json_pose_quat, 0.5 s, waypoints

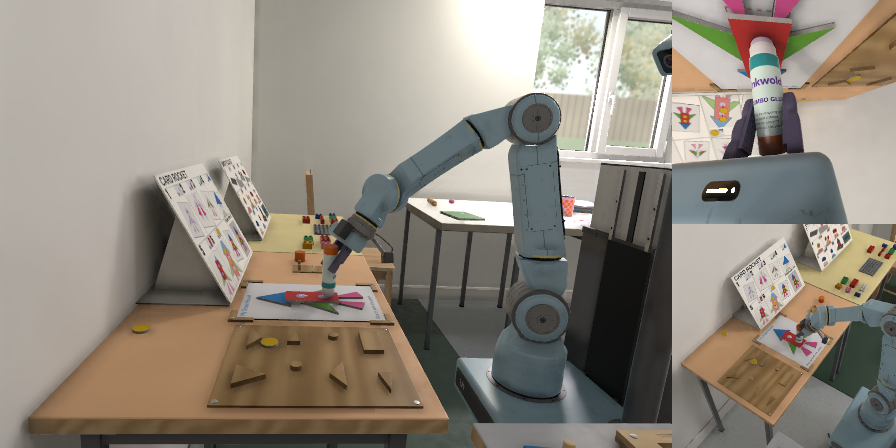R 511 -20 84, 55 17 -82, -36 93 -5, 28. Base. Camera 571 870 349, -7 -98 -19, -100 6 6
{"arm": {"position": [0.511, -0.020, 0.084], "rotation": [0.299, -0.180, 0.937, 0.031], "gripper": 0.028}, "base": [0.000, 0.000, 0.000]}

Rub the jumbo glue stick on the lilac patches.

{"arm": {"position": [0.511, -0.020, 0.080], "gripper": 0.000}}
